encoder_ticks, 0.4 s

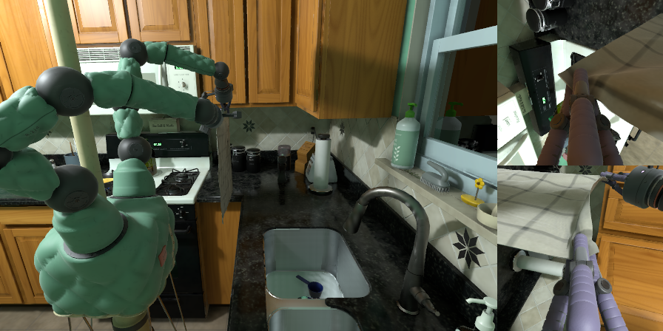R joints -42 -32 92 63 -105 -38 -46, 332 281 701, 4 97 -24, -56 22 80, 4. L joints 28 -10 7 101 -59 62 22, 334 612 700, 0 63 -78, 50 -67 -54, 4. Torso joints 380. Camera 483 -767 842, -3 95 -30, 100 2 -2
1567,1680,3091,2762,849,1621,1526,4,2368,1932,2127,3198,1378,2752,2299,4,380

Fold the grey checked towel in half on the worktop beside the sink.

1567,1680,3091,2762,848,1620,1526,0,2368,1932,2127,3198,1377,2752,2299,0,380
